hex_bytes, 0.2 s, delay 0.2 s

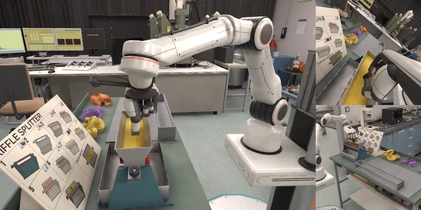R -74 315 616, -1 100 5, -9 -5 99, 16, tips 24 40 154, 24 93 156, 9 62 96, -14 57 85, -31 57 77. Base. Camera 509, 0 35 94, 100 -1 0

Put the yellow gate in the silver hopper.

80481372E800800800DE27FF7E67FF7FB8127FB8008008008027F7827800800800800800800
